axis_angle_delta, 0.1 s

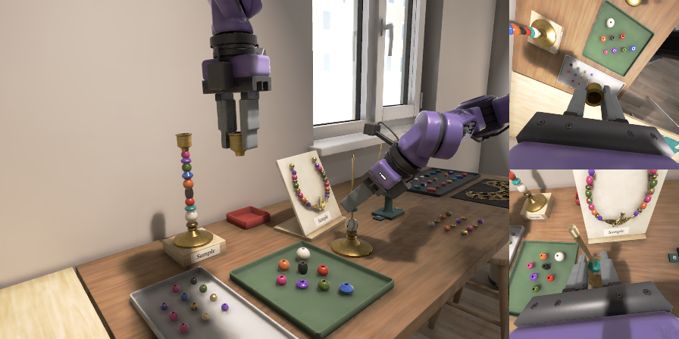R 489 0 106, 71 5 -71, 7 -100 0, 25. L 551 263 267, 0 0 -100, -99 -12 0, 30. Base. Camera 192 621 332, 66 -72 -22, -74 -67 -5

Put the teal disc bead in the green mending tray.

right position: 0.0 0.0 5.8; gripper: 2.1
left position: 0.0 0.0 0.0; gripper: 0.0
base: 0.0 0.0 0.0
